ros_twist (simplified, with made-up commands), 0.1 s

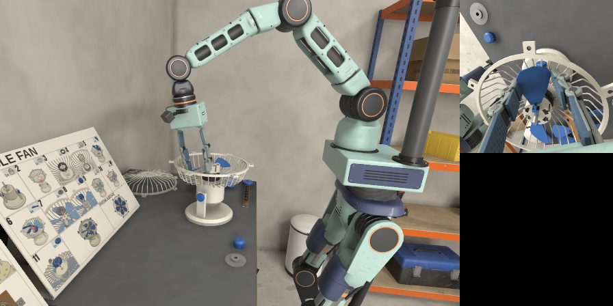R 521 155 190, -22 -5 -97, 96 -16 -21, 50. Base. Camera 369 941 449, 7 -96 -26, -99 -10 7

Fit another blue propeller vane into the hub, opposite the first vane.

twist: {linear: {x: 0.000, y: 0.000, z: -0.016}, angular: {x: 0.00, y: 0.00, z: 0.00}}
gripper: {position: 0.040}
cmd_vel: {linear: {x: 0.000, y: 0.000}, angular: {z: 0.00}}
